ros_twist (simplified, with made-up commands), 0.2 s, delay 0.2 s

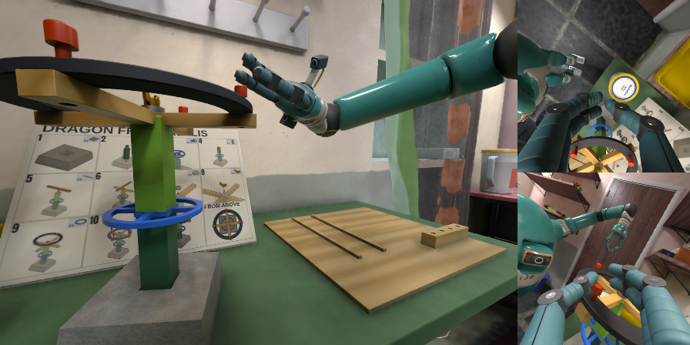R 387 -229 334, -14 98 14, 87 5 49, 14, tips 0 -16 145, 12 15 147, -12 16 147. L 386 154 373, 0 0 -100, 96 28 0, 3, tips 0 11 145, 12 -9 146, -12 -9 146. Base. Head -40 6. Camera 178 -59 229, 76 -64 -10, -64 -76 0

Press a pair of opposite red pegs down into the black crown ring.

right_twist: {linear: {x: 0.004, y: 0.004, z: 0.004}, angular: {x: -0.12, y: -0.07, z: 0.00}}
right_gripper: {position: 0.025}
right_thumb: {thumb_x: 0.000, thumb_y: -0.039, thumb_z: 0.003}
right_index: {index_x: 0.000, index_y: 0.041, index_z: 0.000}
right_middle: {middle_x: 0.000, middle_y: 0.032, middle_z: 0.000}
left_twist: {linear: {x: 0.012, y: -0.017, z: -0.001}, angular: {x: 0.00, y: 0.00, z: 0.00}}
left_gripper: {position: 0.016}
left_thumb: {thumb_x: 0.000, thumb_y: 0.044, thumb_z: 0.000}
left_index: {index_x: 0.000, index_y: -0.048, index_z: 0.000}
left_middle: {middle_x: 0.000, middle_y: -0.041, middle_z: 0.000}
cmd_vel: {linear: {x: 0.000, y: 0.000}, angular: {z: 0.00}}
head: {pan: 0.00, tilt: 0.00}
